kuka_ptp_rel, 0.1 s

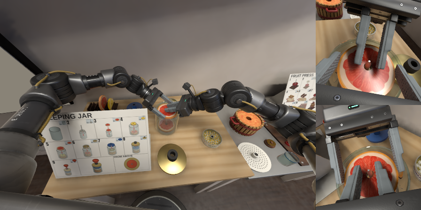R joints 70 34 -68 116 -50 -13 -93, 522 -11 167, 27 78 -56, 94 -33 -1, 24. L joints 86 27 -94 88 -37 38 -123, 524 -3 155, -29 -82 -50, -94 33 0, 97. Torso joints 701. Base. Head 5 45. Camera 131 7 579, 70 6 -71, 9 -100 0

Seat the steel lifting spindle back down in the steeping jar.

R: GRIP(0.0)
L: GRIP(93.7)
